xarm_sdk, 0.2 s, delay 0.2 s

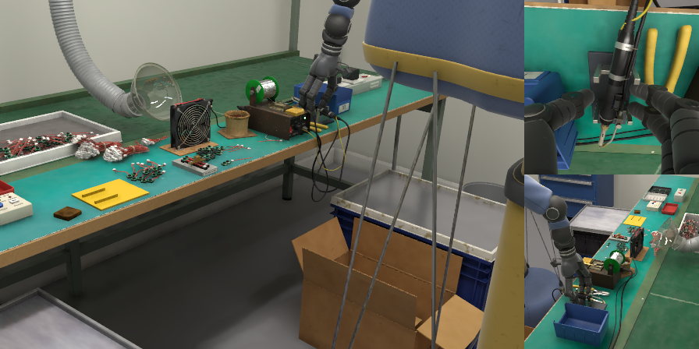R 810 -570 53, 22 0 -98, -3 100 -1, 47, tips 0 -35 176, 15 34 178, -15 34 178. Camera -361 928 574, 63 -68 -37, -72 -69 4
arm.set_servo_cartesian([809.7, -569.6, 52.6, -179.4, 12.5, -178.2])
arm.set_gripper_position(260)
arm.move_thumb(0.0, -35.1, 176.4)
arm.move_index(15.2, 33.7, 178.0)
arm.move_middle(-15.2, 34.3, 178.4)

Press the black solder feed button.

arm.set_servo_cartesian([807.5, -561.5, 91.9, -179.3, 8.5, -179.0])
arm.move_thumb(0.0, -35.1, 176.1)
arm.move_index(15.2, 34.2, 177.7)
arm.move_middle(-15.2, 34.1, 178.5)
